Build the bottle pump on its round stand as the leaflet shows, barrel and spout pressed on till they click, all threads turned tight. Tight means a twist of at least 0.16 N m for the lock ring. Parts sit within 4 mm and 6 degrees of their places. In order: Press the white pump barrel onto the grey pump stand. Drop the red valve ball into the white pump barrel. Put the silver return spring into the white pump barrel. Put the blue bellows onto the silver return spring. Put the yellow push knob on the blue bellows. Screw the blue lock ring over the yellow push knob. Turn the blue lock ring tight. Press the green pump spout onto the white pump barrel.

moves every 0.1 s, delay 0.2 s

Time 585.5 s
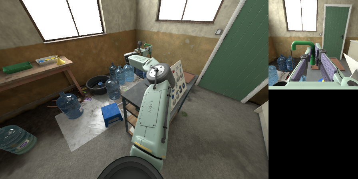C539 R534555457567493574574500432011e529548330

hold
hold
hold
hold
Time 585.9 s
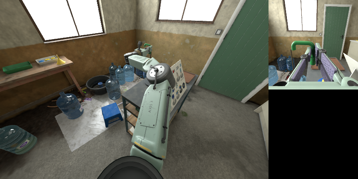C539 R534555457567493574574500432011e529548330

R500522506
R500544513500501499500
R500557516499502498500
R500555515e480534514
R500552512500501499500e477530511
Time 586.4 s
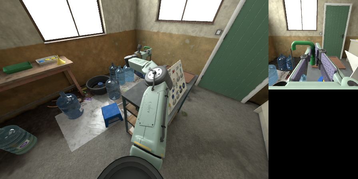C539 R534561459567493573574500432011e527554333

R501553509500501499500
R503553504499501500500
R505551500499501500500
R505538498
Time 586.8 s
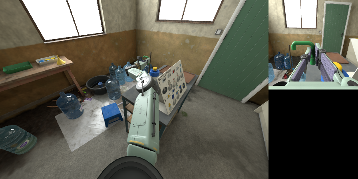C539 R535584465569491572572498431011e518569338

R503525497
R502514498
R502508499
hold
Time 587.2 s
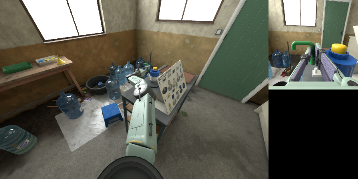C539 R536604465570492571571497430011e516580338

hold
hold
hold
hold
R500499499
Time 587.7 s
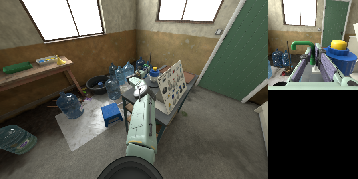C539 R537606464570492571571497430011e516581338

hold
hold
hold
R502502498499499500500
R505503496499499501500
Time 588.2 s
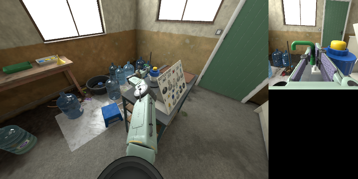C539 R537605464570492571571497430011e516580338

R506502496
R503503498
R500505499
R500506500
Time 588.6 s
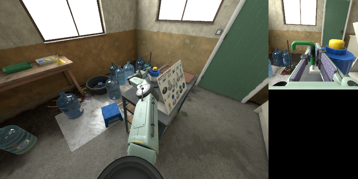C539 R538606463569493572572497430011e519579338

R500505500
R500504500
R500503500
hold
